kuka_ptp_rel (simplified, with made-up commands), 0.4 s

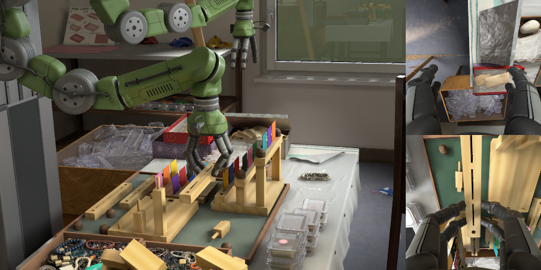R joints -19 -3 52 58 130 134 -33, 504 -54 149, 1 0 -100, -100 -2 -1, 22, tips 18 -19 146, 18 19 146, -18 19 146, -18 -19 146. L joints 57 31 52 28 123 144 156, 382 668 294, 0 0 -100, 0 -100 0, 126, tips 18 74 147, 18 -74 147, -18 -74 147, -18 74 147. Torso joints 735. Base. Camera 980 -1340 621, -34 90 -27, 94 35 -3

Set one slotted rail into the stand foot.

R: PTP_REL {A1 -2.49, A2 -14.69, A3 17.01, A4 4.52, A5 -10.95, A6 14.23, A7 -8.46}
R: GRIP(7.3)
R: SET_index({index_x 0.0, index_y -1.4, index_z -1.3})
R: SET_ring({ring_x 0.0, ring_y 0.2, ring_z -1.2})
L: PTP_REL {A1 0.03, A2 -0.09, A3 0.13, A4 0.01, A5 -0.03, A6 0.06, A7 -0.07}
